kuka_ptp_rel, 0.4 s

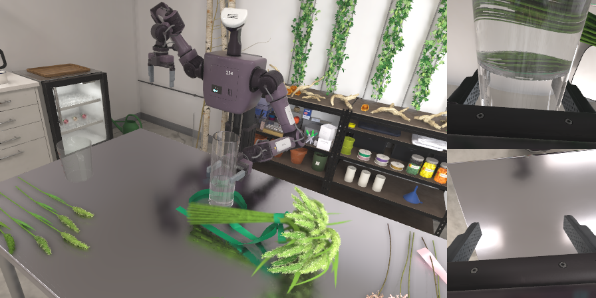R joints 162 33 -128 112 -79 55 154, 392 -171 324, 0 0 -100, 0 100 0, 110. L joints -8 32 0 111 0 -11 31, 616 309 129, 100 -9 0, 9 100 0, 90. Torso joints 744. Camera 1364 739 658, -78 -45 -45, -53 85 8

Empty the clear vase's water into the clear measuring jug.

R: PTP_REL {A1 0.22, A2 0.30, A3 0.06, A4 0.35, A5 -0.06, A6 -0.02, A7 0.09}
L: PTP_REL {A1 4.54, A2 0.67, A3 -2.35, A4 3.79, A5 0.18, A6 -7.51, A7 -3.73}
L: GRIP(80.5)
